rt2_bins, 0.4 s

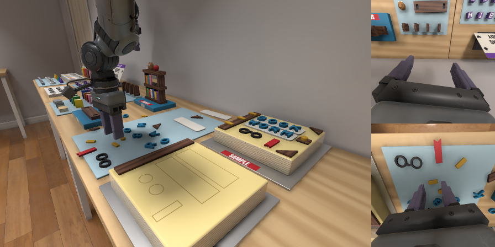R 152 -271 52, 0 0 -100, -34 94 0, 41. L 429 405 267, 0 0 -100, 0 100 0, 94. Base. Camera 89 -811 287, 45 80 -39, 87 -50 -1

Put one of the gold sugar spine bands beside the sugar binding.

0 128 128 105 128 128 128 145 128 128 128 128 128 128 0 128 128 128
